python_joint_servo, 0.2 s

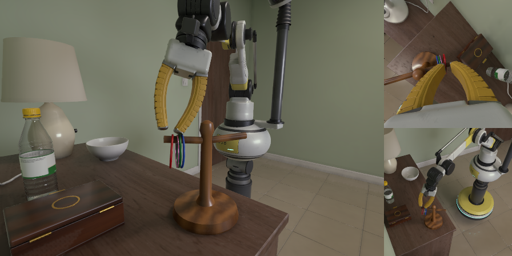R joints -23 55 99 -6 71 -31, 809 300 182, 34 3 -94, 77 -58 26, 14. Torso joints 92. Camera 1051 585 253, -72 -68 -18, -69 73 1
arm.servo_j([-0.399, 0.964, 1.735, -0.108, 1.236, -0.546])
arm.gripper.move(0.014)
torso.move(0.092)

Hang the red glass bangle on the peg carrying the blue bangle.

arm.servo_j([-0.400, 0.929, 1.715, -0.108, 1.236, -0.545])
arm.gripper.move(0.013)
